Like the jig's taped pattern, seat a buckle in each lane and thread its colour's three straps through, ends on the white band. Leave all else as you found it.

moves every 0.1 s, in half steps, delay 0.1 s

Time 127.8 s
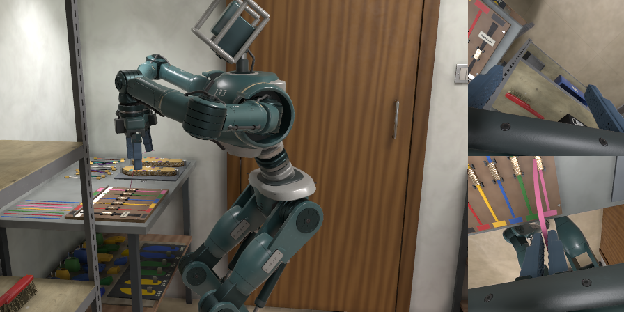C515 R429606666518598498512500599008e424541742 L433590574500600500533500406110e483550520

R537542496498500479500
R552560494496498470500e484528489
R562576493496500463500
R563578491496500463500
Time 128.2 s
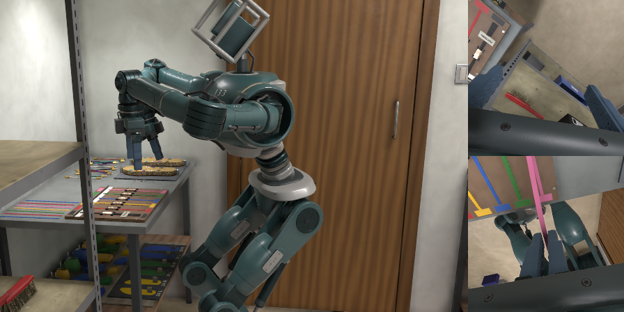C515 R437615666533594496512500599008e422545742 L433590574500600500533500406110e483550520

R550562493496500470500
R534540497498500479500
R517520499
R506508500499500498500
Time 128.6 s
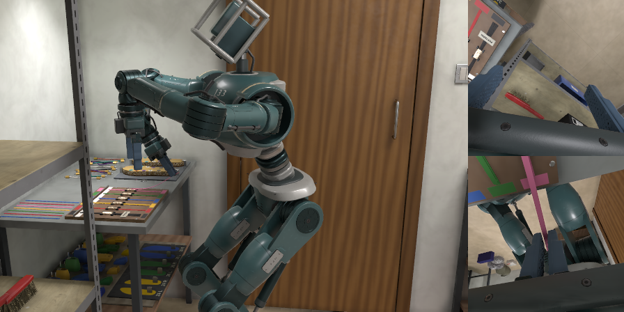C515 R448628665553585494512499599008e418554738 L432590574500600500533500406110e483550520

hold
hold
R511504497
R524508496
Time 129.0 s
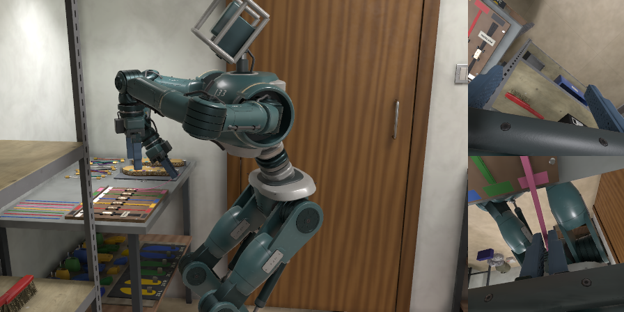C515 R449629665554584494512500599008e418555738 L432590574500600500533500406110e483550520

R532512497
R532514497e492502485
R522514496499500502500
R509510498499500504500
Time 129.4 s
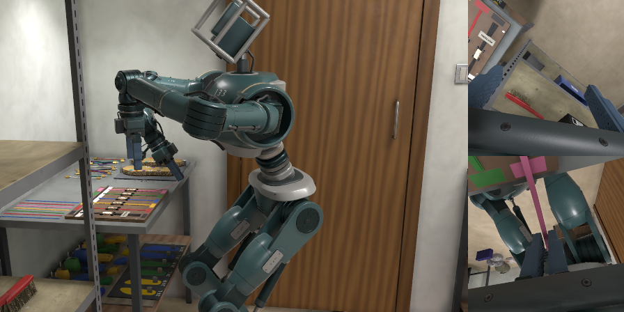C515 R455631664554584494512500599008e417556736 L433590574500600500533500406110e483550520

R498510501500500506500
R489510501502500509500
R485510500502500509500
R485510500502500509500
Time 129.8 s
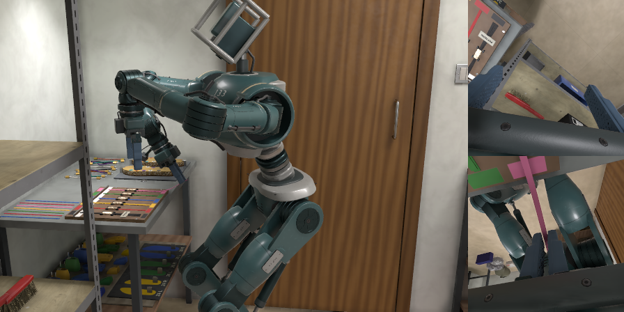C515 R455634664550586494512500599008e416556735 L432590574500600500533500406110e483550520

R483512501501500511500
R478512504502500515500e501506502
R472516504503500519500e502512509
R463518504502502523500
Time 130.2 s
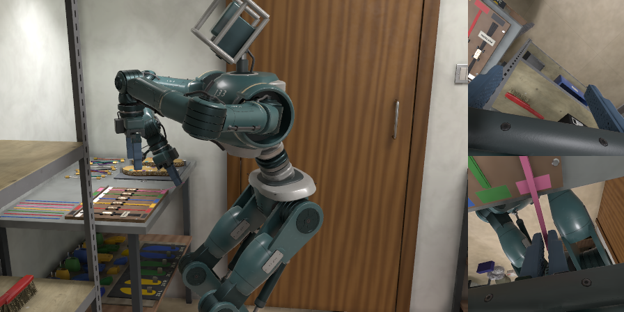C515 R451636664543590495512500599008e416556735 L432590574500600500533500406110e483550520

R459518505503500526500
R457516505503500526500
R459514505503500526500
R457512506503500526500
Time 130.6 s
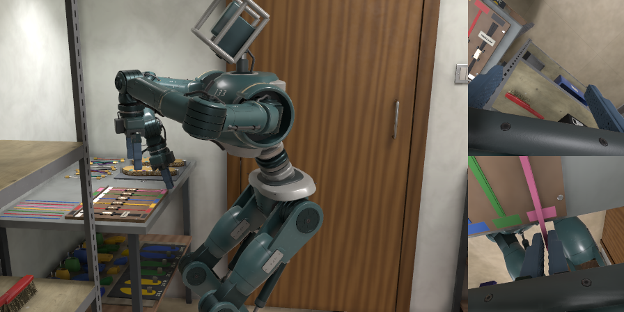C515 R443640665526596497512500599008e416556735 L433590574500600500533500406110e483550520

R457508506504500524500
R457506506504500524500e501510502
R463506506504500522500e501516504
R470504504503500519500e499510502
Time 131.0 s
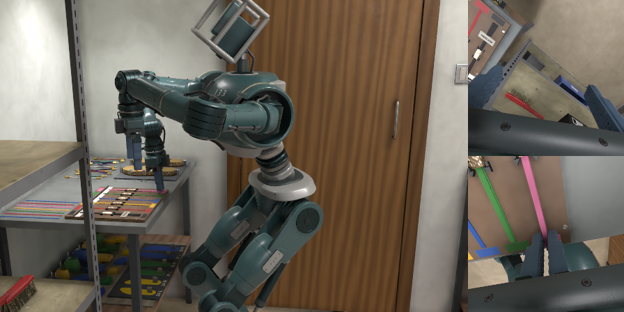C515 R434642666509600499512500599008e415556735 L433590574500600500533500406110e483550520

R483502501e498496499
R494500500e499496496
hold
hold
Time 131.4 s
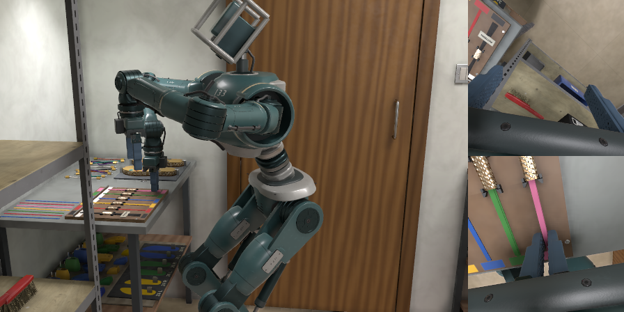C515 R430642667500600500512500599008e415557735 L433590574500600500533500406110e483550520

R500500500500500500508
hold
hold
hold
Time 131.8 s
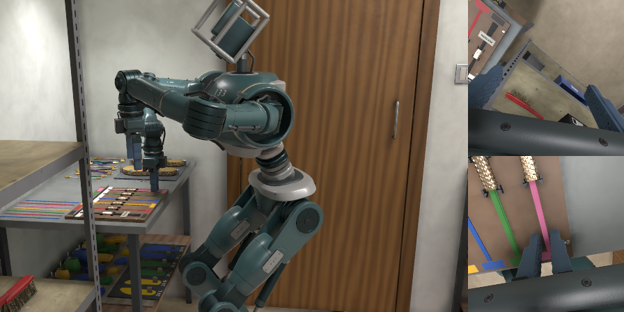C515 R430642667500600500512500599016e415557735 L432590574500600500533500406110e483550520

R498498499
R487490503
R472480503
R466474497
R464474488
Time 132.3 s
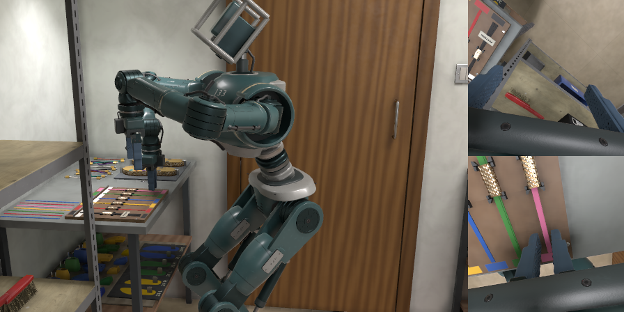C515 R427640667500600500512500599016e416556736 L433590574500600500533500406110e483550520

R463478483
R456484479
R430490474
R403496468
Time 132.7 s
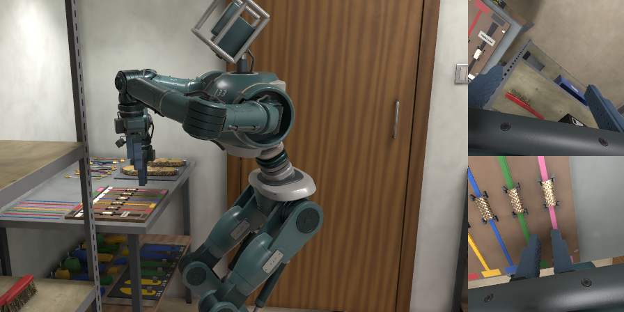C515 R419635664500600500512500599016e416553734 L433590574500600500533500406110e483550520

R384498463e478496454
R375500463e475498447
R372500462e475502441
R374502462
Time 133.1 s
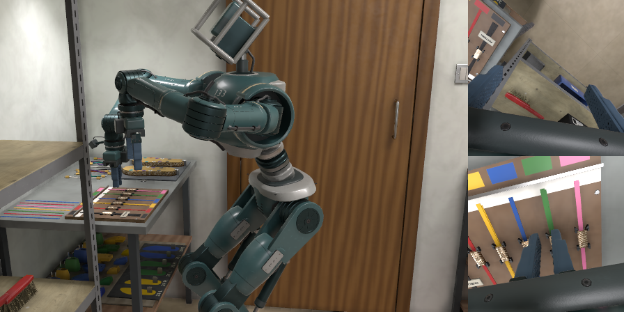C515 R396635656500600500512500599016e411553725 L433590574500600500533500406110e483550520

R377506463
R390514469
R419518477
R448518485
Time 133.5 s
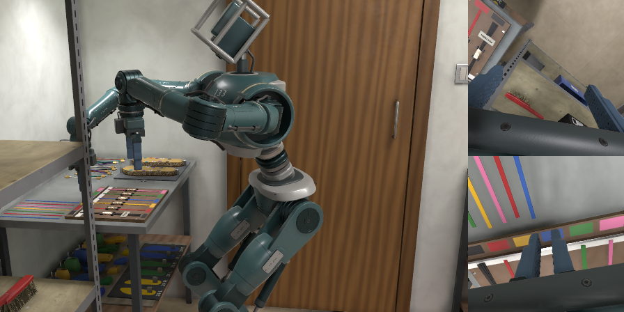C515 R371636648501600500512500599016e406557711 L432590574500600500533500406110e483550520

R475512493
R492506500
hold
hold
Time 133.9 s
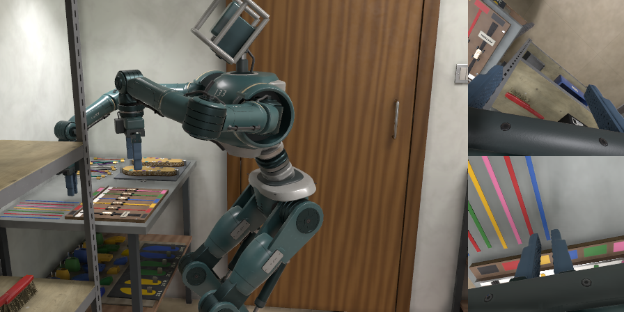C515 R364638646500600500512500599016e405560705 L433590574500600500533500406110e483550520

R500512500
R500524500
R500532500
R502530501
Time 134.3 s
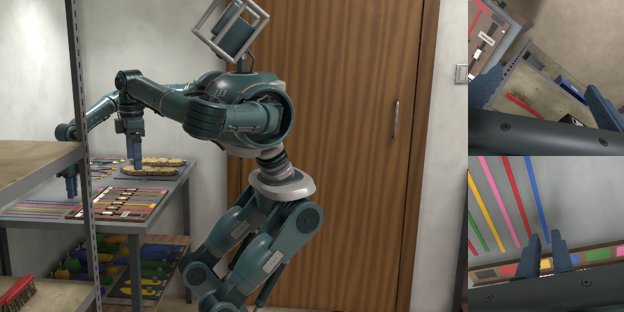C515 R364642646500600500512500599016e405561705 L432590574500600500533500406110e483550520

R502524501
R500516500
hold
hold
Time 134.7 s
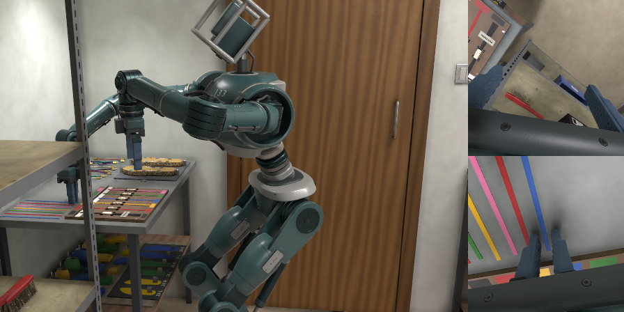C515 R364646646500600500512500599016e405564704 L433590574500600500533500406110e483550520

R500504500500500500492
hold
hold
hold
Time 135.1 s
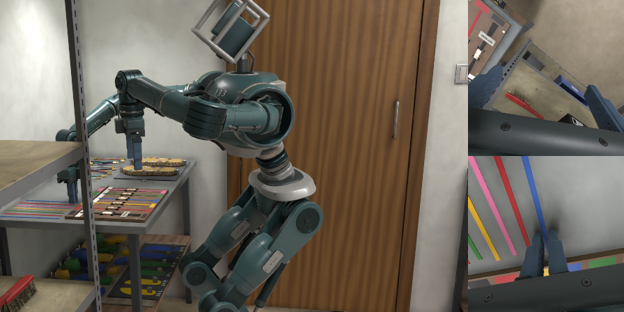C515 R364646647500600500512500599008e405564704 L433590574500600500533500406110e483550520

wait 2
R502486499
R509466498
R517432499
R528410496e506446524
R548398493e510436530
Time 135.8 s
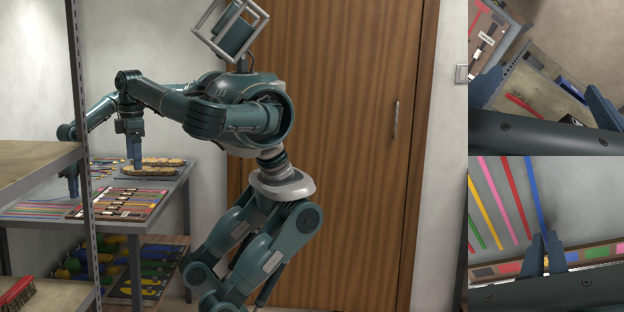C515 R366639646500600500512500599008e405560707 L432590574500600500533500406110e483550520

R569398492e514438533
R583404492e517446536
R592410491e517448528
R606432493e518456526
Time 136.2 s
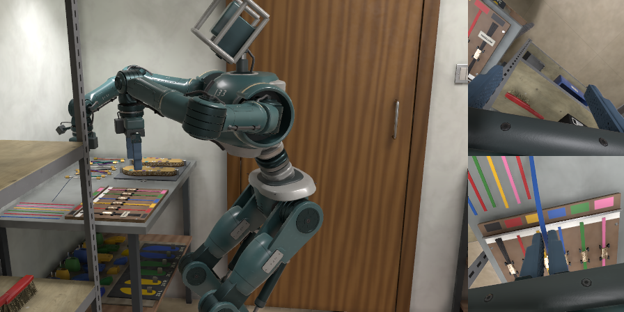C515 R379617645499600500512500599008e408547713 L433590574500600500533500406110e483550520

R618454494e516466523
R625478498e512476516
R627492499e508482508
R625502498e504484499
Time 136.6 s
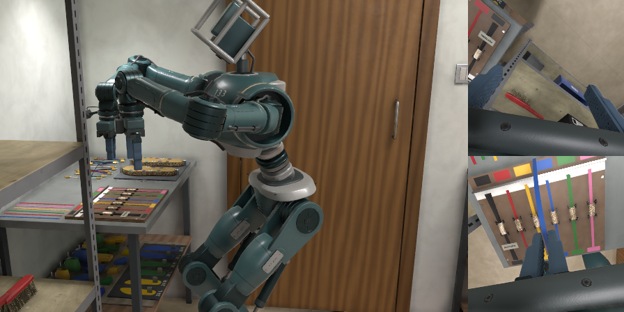C515 R403607644499600500512500599008e411539718 L433590574500600500533500406110e483550520

R619508498e501486490
R594516498499500496500e496494484
R565520498
R543524495500500494500
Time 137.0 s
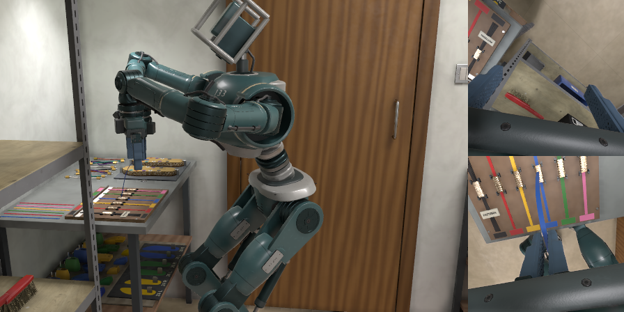C515 R426608644500600500512500599008e412536717 L433590574500600500533500406110e483550520

R530528496500500494500
R537546494498500491500
R550566493497500487500
R558580492499500483500
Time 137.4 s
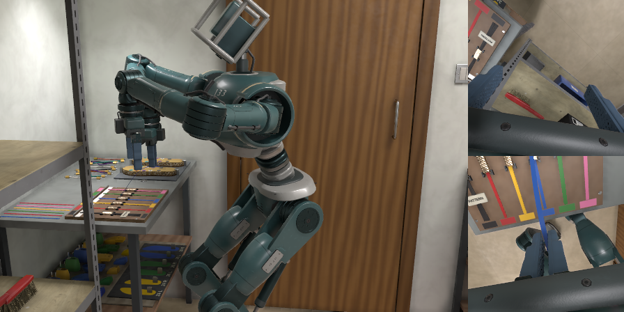C515 R435615643504600499512500599008e410539713 L433590574500600500533500406110e483550520

R558582492499500483500e481550465
R545566494497500487500e489540472
R530544496498500491500
R515520498
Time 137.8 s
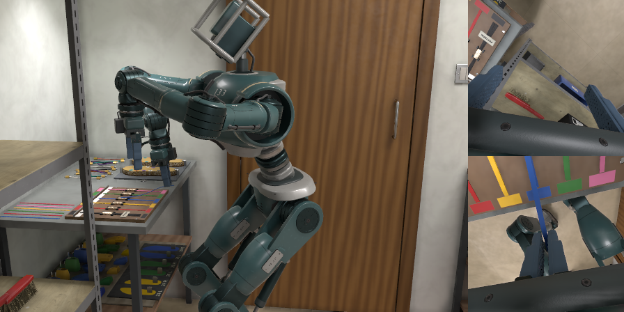C515 R446631642515599499512500599008e406549706 L433590574500600500533500406110e483550520

hold
R500500500
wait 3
R511506499
R524512496
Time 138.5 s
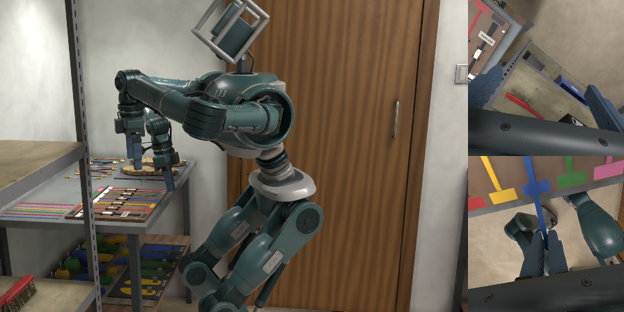C515 R448633642517599498512500599008e406551705 L433590574500600500533500406110e483550520

R534516497
R532514497
R517512499
R498510499499500502500
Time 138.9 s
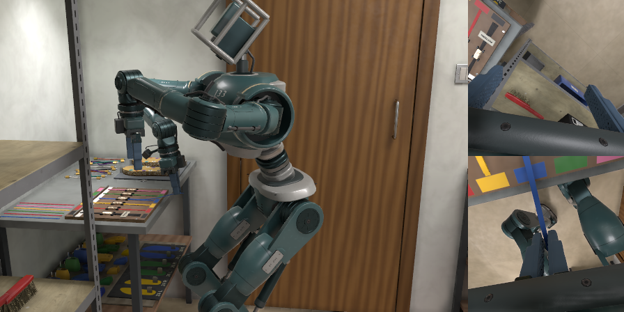C515 R454636641517599498512500599008e405554700 L433590574500600500533500406110e483550520

R487510501499500504500
R479510502501500504500
R470510504501500504500
R463510506500500506500
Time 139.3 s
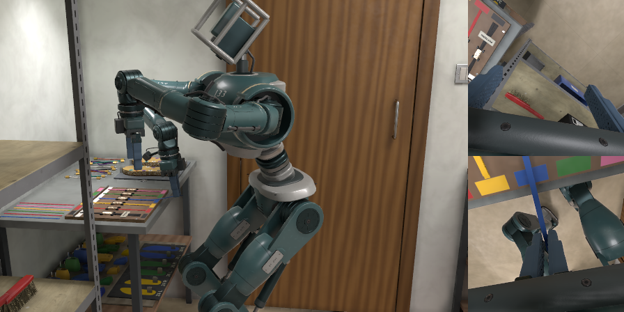C515 R452638641515599498512500599008e405555700 L433590574500600500533500406110e483550520

R453512505500500508500
R444512507501500511500
R452510507502500509500
R463506506502500507500
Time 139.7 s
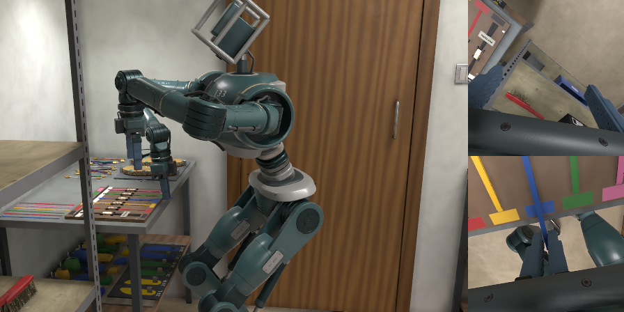C515 R442641642509600499512500599008e405555704 L433590574500600500533500406110e483550520

R457504505502500507500e501492511
R446504506502500509500e503490513
R448504506499500510500e503486511
R457502506500500508500e503492511
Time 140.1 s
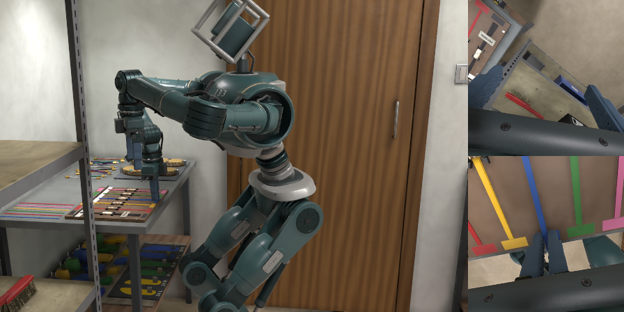C515 R433642644504600500512500599008e406553707 L432590574500600500533500406110e483550520

R474500503501500504500
hold
hold
hold
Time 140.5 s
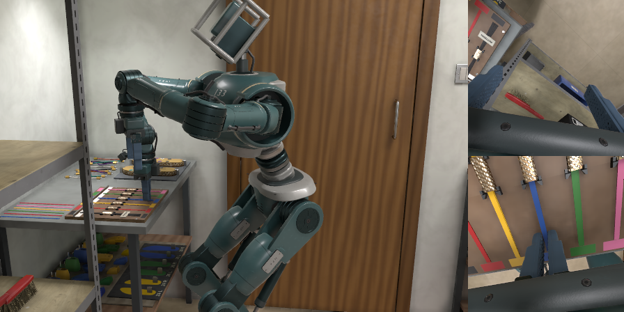C515 R427642644500600500512500599008e406552708 L433590574500600500533500406110e483550520

hold
R500500500500500500508
hold
hold
hold
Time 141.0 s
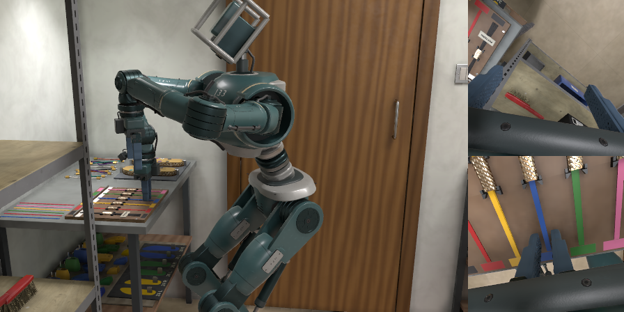C515 R427642644500600500512500599016e406552708 L433590574500600500533500406110e483550520

R498498501
R487490503
R472480503
R465474500
R463474498
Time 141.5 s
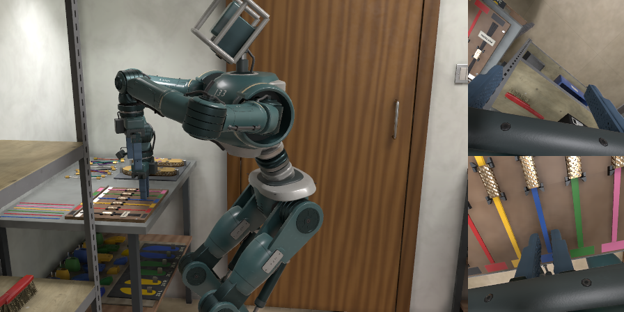C515 R424640645500600500512500599016e407551710 L433590574500600500533500406110e483550520

R464478496
R460484495
R435490494
R406494494
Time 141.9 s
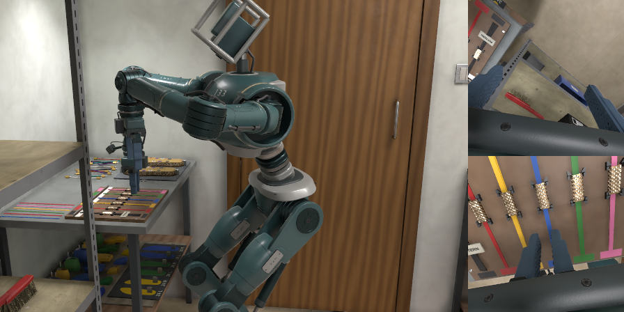C515 R416636644500600500512500599016e407549712 L433590574500600500533500406110e483550520

R385498495
R374500496e495508482
R371500495
R371500495
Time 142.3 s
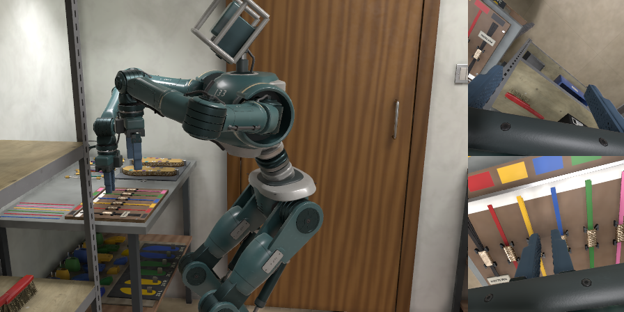C515 R393635643501600500512500599016e407551711 L432590574500600500533500406110e483550520

R379508495
R393514495
R421518494
R449518498
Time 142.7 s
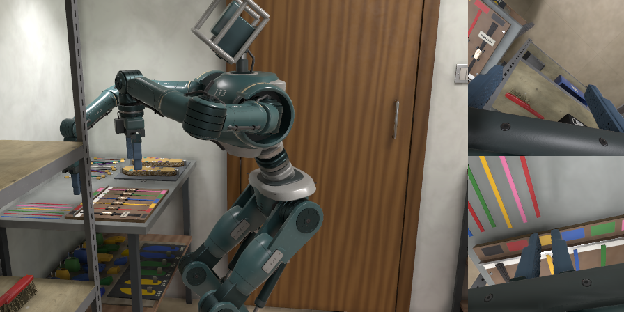C515 R368636641501600500512500599016e405556702 L432590574500600500533500406110e483550520

R476512497
hold
hold
hold
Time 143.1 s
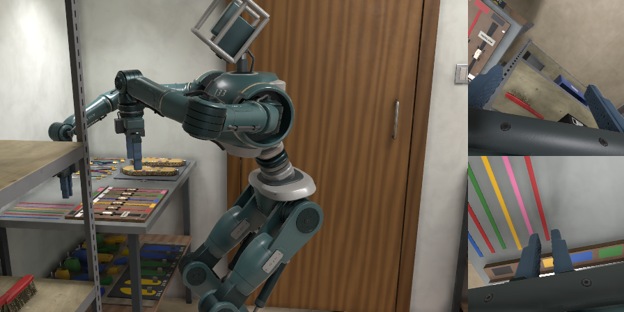C515 R361639641501600500512500599016e405560698 L432590574500600500533500406110e483550520

R499510502
R499522502
R502530501502502501500
R502528501
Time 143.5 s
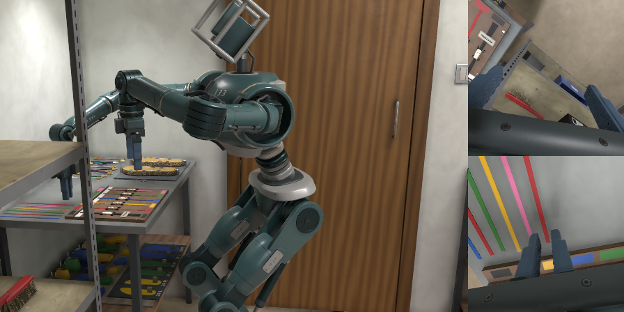C515 R361641641500600500512500599016e405561698 L433590574500600500533500406110e483550520

R500522500
R500516500
R500510500
hold
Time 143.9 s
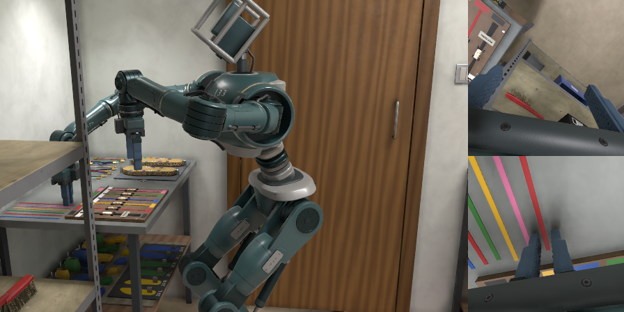C515 R362645641500600500513500599016e405564697 L432590574500600500533500406110e483550520

R500502500500500500492
hold
hold
hold
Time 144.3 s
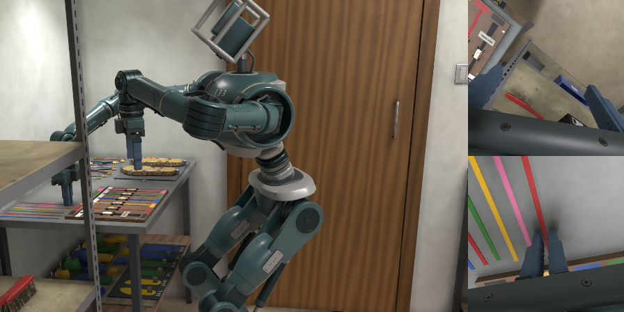C515 R362646641500600500513500599008e405564697 L433590574500600500533500406110e483550520

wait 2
R504484501
R508464500
R518430497
R529408494e505440526
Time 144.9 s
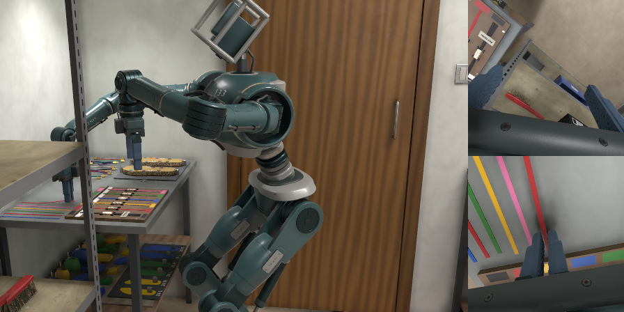C515 R363641641500600500513500599008e405562698 L432590574500600500533500406110e483550520

R550394491e510428532
R570398489500500500500e514428533
R585402485e515438533
R595412479e515446521
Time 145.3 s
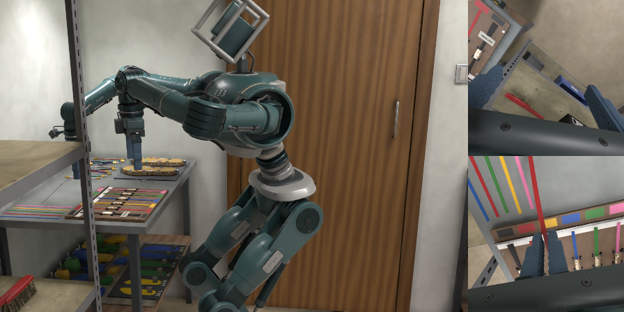C515 R374619639499600500513500599008e406548704 L432590574500600500533500406110e483550520

R606434470e514452508
R613458461
R619480455
R622494451
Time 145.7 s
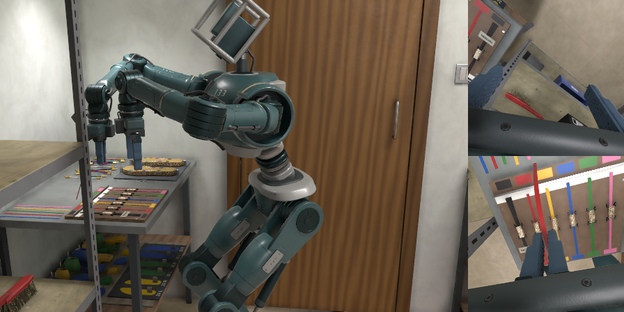C515 R397607633499600500513500599008e409538706 L433590574500600500533500406110e483550520

R617502452499498498500
R611506454e505480447
R591514465499500498500
R567520477499500496500
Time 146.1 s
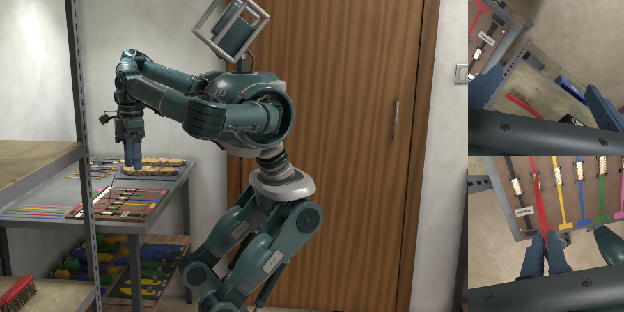C515 R421608623499600500512500599008e410533697 L432590574500600500533500406110e483550520

R543522489
R529526494500500494500
R535544495498500491500
R548564493497500487500
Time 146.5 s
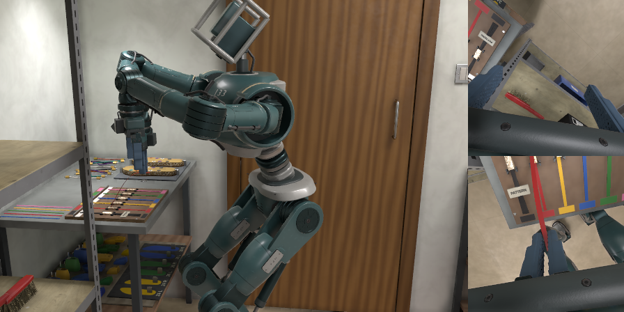C515 R430613621503600500512500599008e410534691 L433590574500600500533500406110e483550520

R558580494498500485500
R560586492499500483500
R547568495497500487500e492546477
R530546496498500491500e496528484
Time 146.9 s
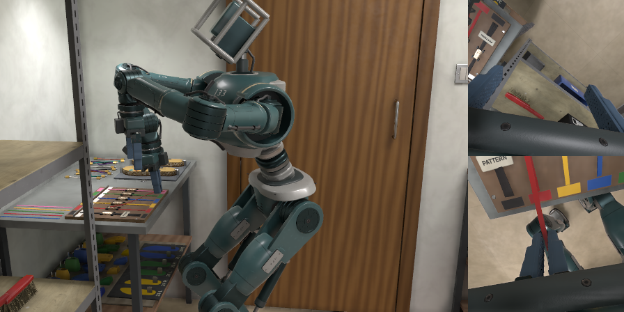C515 R442629619514599499512500599008e407545685 L432590574500600500533500406110e483550520

R515522498499500496500e498514493
Re501502496
hold
hold
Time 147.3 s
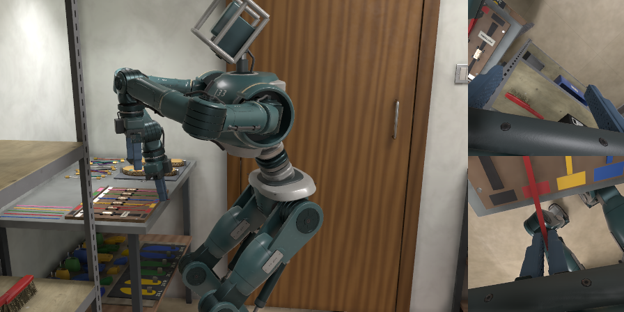C515 R445634619517599498512500599008e407548683 L433590574500600500533500406110e483550520

R500498500
hold
R506502500
R519508497
R530512496
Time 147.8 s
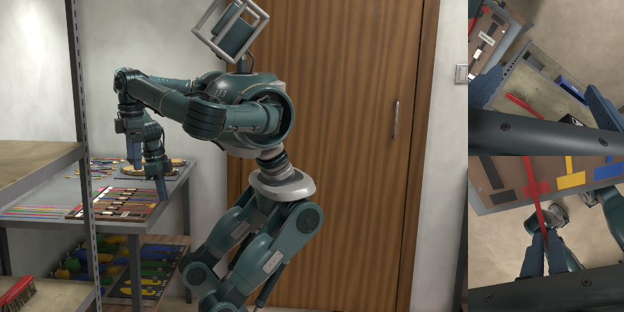C515 R445634619517599498512500599008e407548683 L432590574500600500533500406110e483550520

R535514495
R528512497
R511512499499500502500
R494510500
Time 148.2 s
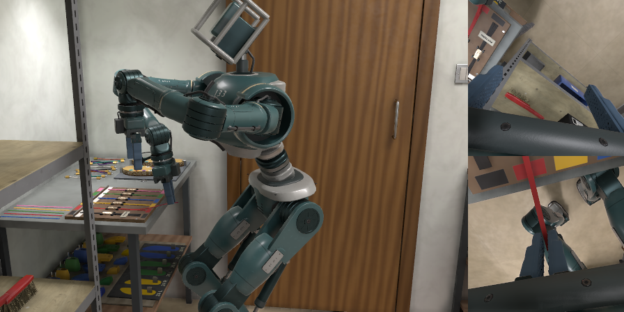C515 R452636618516599498512500599008e408549678 L433590574500600500533500406110e483550520

R485510502501500502500
R476510504501500504500
R468510503500500506500
R457512505500500508500
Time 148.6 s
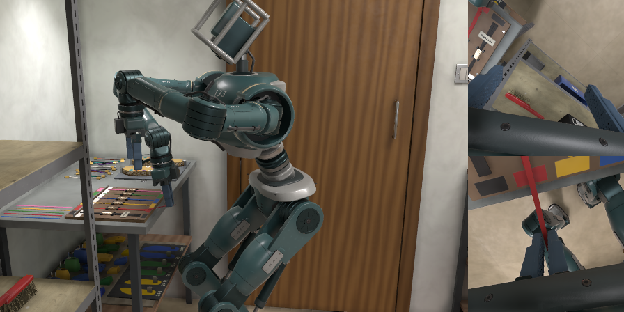C515 R449638619514599498512500599008e407550678 L433590574500600500533500406110e483550520

R446514508502500509500
R446512508502500509500
R457506505500500506500
R461504506500500506500
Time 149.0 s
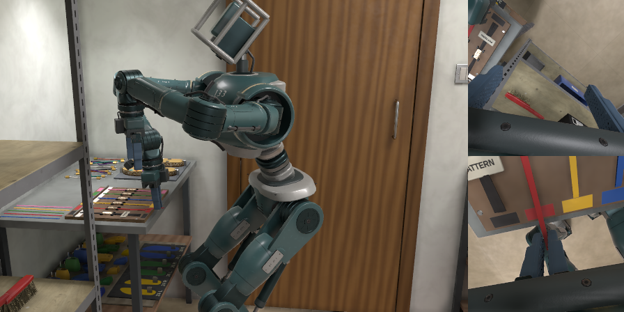C515 R439641620509600499512500599008e407550681 L432590574500600500533500406110e483550520

R452504507502500509500
R446504508501500511500
R448504506502500509500e500490506
R463502504500500506500e501490502
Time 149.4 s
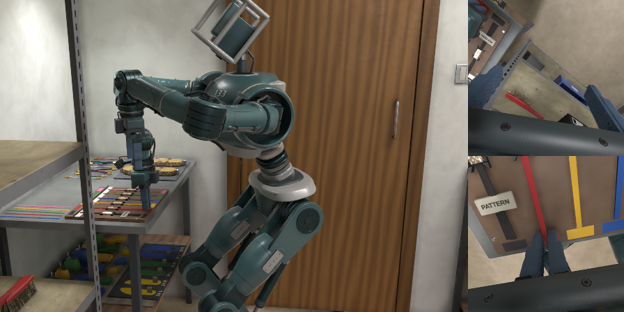C515 R429642621503600499512500599008e406550684 L432590574500600500533500406110e483550520

Re499496502
hold
R500500500
hold
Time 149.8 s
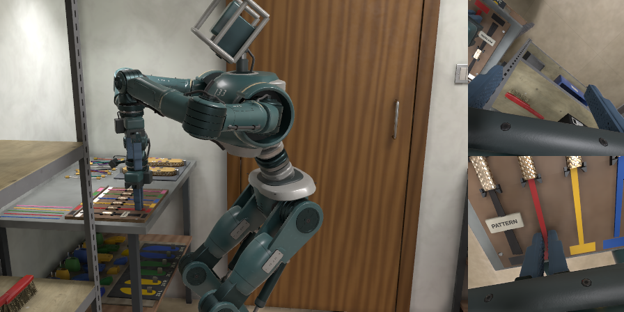C515 R424642622500600500512500599008e406549685 L432590574500600500533500406110e483550520

R500500500500500500508
hold
hold
hold
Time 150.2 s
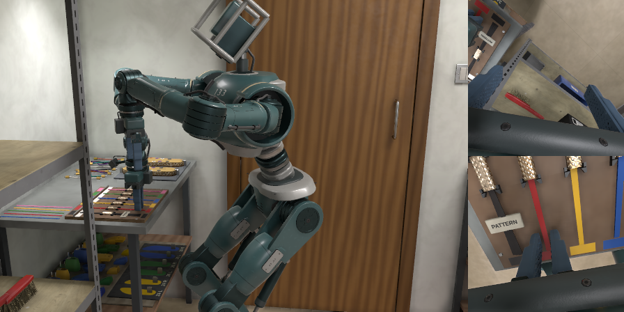C515 R424642622500600500512500599016e406549685 L433590574500600500533500406110e483550520

R494494500
R481484503
R469476506
R465474507
